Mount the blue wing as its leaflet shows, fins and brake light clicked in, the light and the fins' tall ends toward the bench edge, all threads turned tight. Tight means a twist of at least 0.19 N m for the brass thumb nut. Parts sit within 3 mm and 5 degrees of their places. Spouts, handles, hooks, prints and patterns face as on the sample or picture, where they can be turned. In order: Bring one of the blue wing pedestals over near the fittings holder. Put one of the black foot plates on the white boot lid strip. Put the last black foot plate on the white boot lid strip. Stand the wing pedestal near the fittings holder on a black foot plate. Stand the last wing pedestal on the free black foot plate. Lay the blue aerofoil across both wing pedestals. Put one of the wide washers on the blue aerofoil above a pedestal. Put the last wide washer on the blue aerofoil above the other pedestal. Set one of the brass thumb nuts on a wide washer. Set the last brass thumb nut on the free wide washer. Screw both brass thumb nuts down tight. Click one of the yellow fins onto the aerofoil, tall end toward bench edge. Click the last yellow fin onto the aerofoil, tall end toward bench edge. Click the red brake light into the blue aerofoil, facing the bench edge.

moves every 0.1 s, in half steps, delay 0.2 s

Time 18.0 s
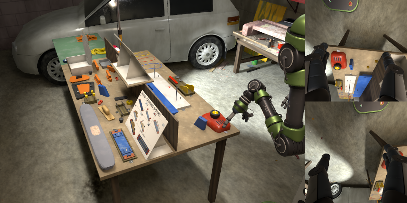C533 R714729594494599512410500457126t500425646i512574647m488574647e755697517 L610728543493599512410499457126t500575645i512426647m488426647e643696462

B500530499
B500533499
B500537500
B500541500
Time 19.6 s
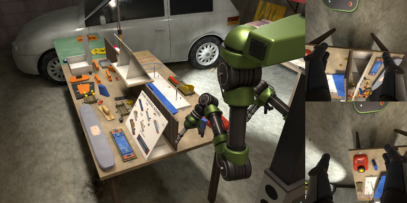C533 R643729559494599512409500458126t500425646i512574647m488574647e685697483 L539728510494599512410499457126t500575645i512426647m488426647e572696429

B500572499
B500572499
B500573499
B500574499
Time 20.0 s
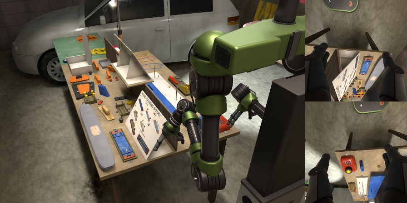C533 R616729546494599512409500458126t500425646i512574647m488574647e657697470 L512728498494599512409500458126t500575645i512426647m488426647e545696416

B500573499
B500573499
B500572499
B500571499
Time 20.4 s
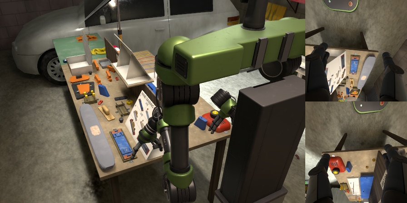C533 R588729533494599512409500458126t500425646i512574647m488574647e629697456 L484728485494599512409500458126t500575645i512426647m488426647e516696403

B500570499
B500569499
B500566499
B500564499
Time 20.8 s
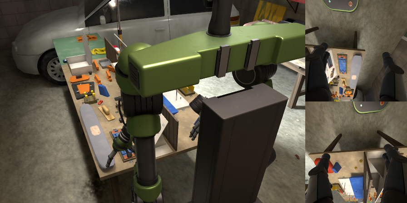C533 R560728520495599512409500459126t500425646i512574647m488574647e601697443 L456728472494599512409500458126t500575645i512426647m488426647e489696391

B500562499
B500560499
B500557500
B500554500
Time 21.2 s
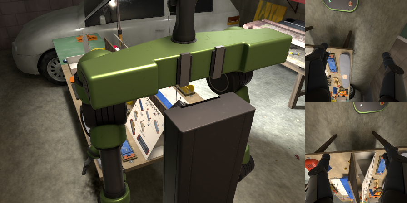C533 R535728509495599512409500459126t500425646i512574647m488574647e576697432 L431728461494599512409500459126t500575645i512426647m488426647e463696379

B500551499
B501548499
B501544499
B500540499
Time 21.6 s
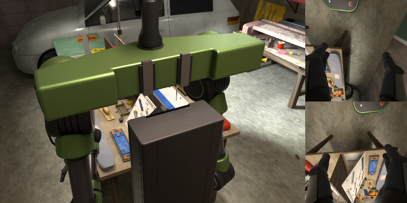C533 R514728499495599512409500459126t500425646i512574647m488574647e555697422 L410728451494599512409500459126t500575645i512426647m488426647e442696370

B499537499
B500533500
B500529500
B500524500
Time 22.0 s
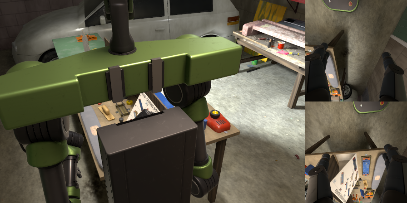C533 R498729492495599512409500459126t500425646i512574647m488574647e539697414 L393728444494599512409500459126t500575645i512426647m488426647e426696363

B500520500
B500515500
B500511500
B500507500
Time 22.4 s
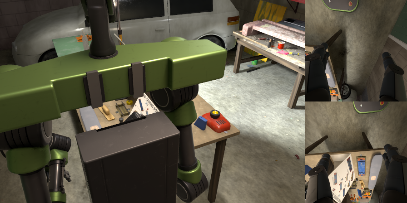C533 R488728487495599512409500459126t500425646i512574647m488574647e529697410 L384728440494599512409500459126t500575645i512426647m488426647e416696358

hold
hold
hold
hold
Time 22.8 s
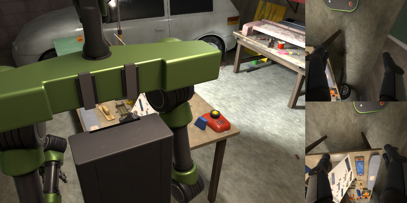C533 R485728486495599512409500459126t500425646i512574647m488574647e526697409 L381728438494599512409500459126t500575645i512426647m488426647e413696357

B500503496
B500508491
B501515484
B501520478
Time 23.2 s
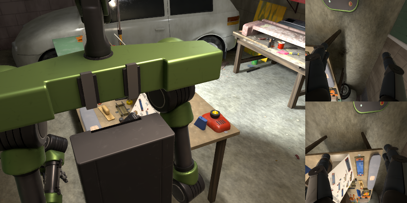C533 R486729486494599512409500460126t500425646i512574647m488574647e526697408 L381728439494599512409499459126t500575645i512426647m488426647e413696357

B501525472
B502530466
B503535461
B503540455
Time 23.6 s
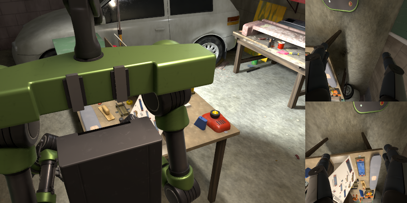C533 R485729482495599512406500465126t500425646i512574647m488574647e520697402 L377728441495599513406499465126t500575645i512426647m488426647e404696357

B503544450
B504549445
B504553440
B505556436
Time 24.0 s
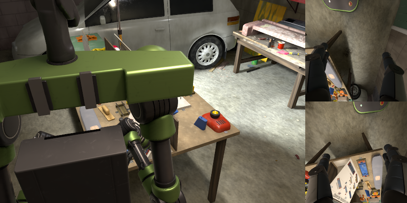C533 R481729473497599513402500478126t500425646i512574647m488574647e505697390 L369728447496599513403499477126t500575645i512426647m488426647e384696361

B505559432
B506562429
B506565426
B507567424
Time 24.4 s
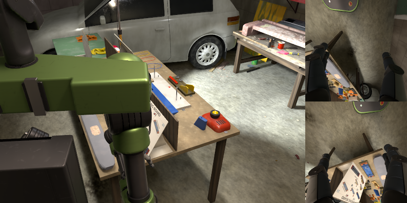C533 R474728462499599513400500496126t500425646i512574647m488574647e483697375 L359728457499599514400499496126t500575645i512426647m488426647e358696370

B507569422
B507571420
B507572419
B508572418
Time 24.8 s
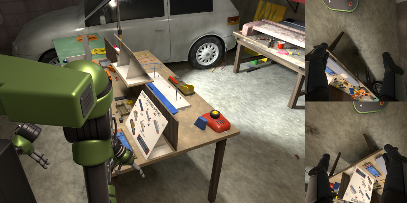C533 R463728451502599513402500519126t500425646i512574647m488574647e452697364 L350728471502599514402499518126t500575645i512426647m488426647e330696387

B508571418
B508571419
B507570420
B507569421
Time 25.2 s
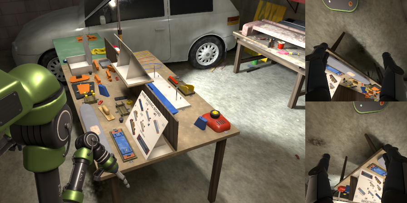C533 R449728441506599512409500542126t500425646i512574647m488574647e417697360 L344728489505599513409500542126t500575645i512426647m488426647e304696412

B507568423
B507566425
B506563428
B505560431
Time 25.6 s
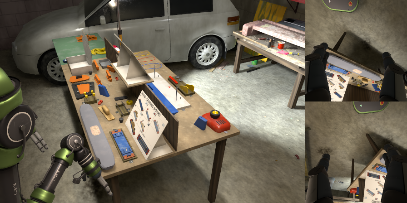C533 R434728436508599511422500562126t500425646i512574647m488574647e384697365 L343728507508599511421500562126t500575645i512426647m488426647e286696441

B505557435
B505553439
B504549444
B503545449
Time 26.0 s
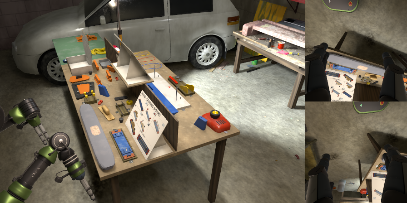C533 R419728435510599509436500577126t500425646i512574647m488574647e356697375 L345728523510599509436500577126t500575645i512426647m488426647e276696470

B503541454
B503536459
B502531465
B501526471
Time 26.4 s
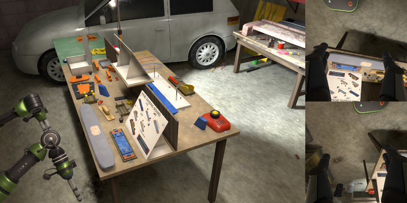C533 R409728436512599507449500586126t500425646i512574647m488574647e337697386 L349728534511599507448500586126t500575645i512426647m488426647e272696493

B501521476
B501515482
B500510489
hold
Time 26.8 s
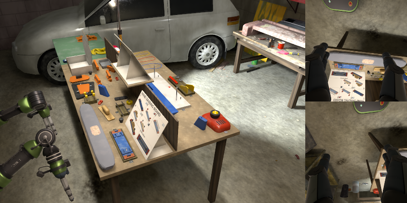C533 R403728437512599506457500590126t500425646i512574647m488574647e327697394 L352728541512599506456500590126t500575645i512426647m488426647e272696506

B500503499
B501506500
B502512500
B502518500
